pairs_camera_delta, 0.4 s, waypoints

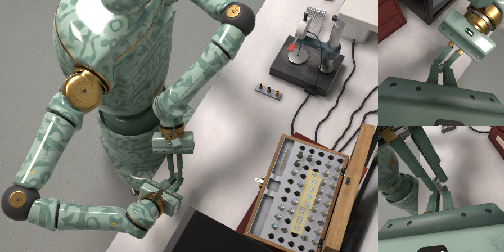R -34 158 1299, 46 -39 80, 86 41 -30, 9. L -36 133 1262, 7 91 41, -100 3 9, 11. Camera 1301, -10 -45 -89

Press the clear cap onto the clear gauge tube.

R: position x=+0 y=-1 z=+0 rotation rx=+0.1 ry=+0.0 rz=-0.1 grip=-9 | L: position x=+1 y=+5 z=+11 rotation rx=+0.1 ry=-0.1 rz=+0.0 grip=-11
